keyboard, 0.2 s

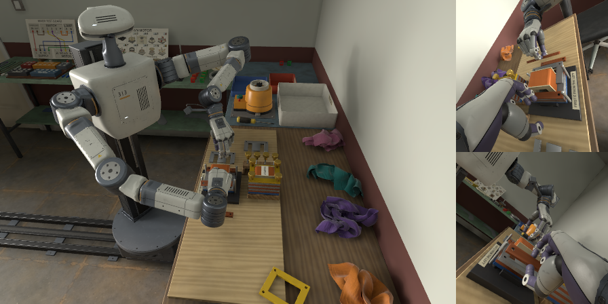R -48 700 727, 6 79 62, 4 -62 79, 6, tips 18 31 107, 18 61 108, 7 45 63, -10 43 56, -22 42 51. L -43 681 890, 1 100 -2, -45 2 89, 42, tips 15 -18 124, 24 -75 126, 6 -75 125, -10 -40 66, -21 -39 59. Base. Camera 807, -1 61 79, 100 2 0

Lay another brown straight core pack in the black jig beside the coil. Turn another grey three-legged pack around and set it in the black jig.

R> d2 f9 w7 x6 L> d2 f19 w28 q17 x1
